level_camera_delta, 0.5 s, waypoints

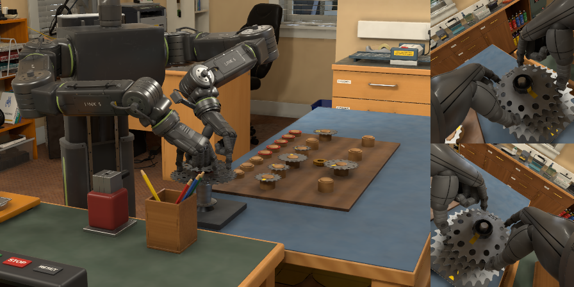R -40 437 1413, 10 96 26, 94 -1 -33, 50, tips 11 -3 104, 11 81 106, 5 37 58, -9 35 51, -18 33 46. L -6 439 1479, -18 95 -25, -81 1 59, 48, tips 13 2 104, 12 -81 106, 5 -37 62, -8 -33 55, -18 -33 50. Base. Camera 557, 0 26 97, 100 1 0

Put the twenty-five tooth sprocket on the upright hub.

R500503502500500501485t503505501i501497501m500500500r500500501l500500500 L500500500499500499498t503496501i501499501m500500500r501500500l500499499 B500500500
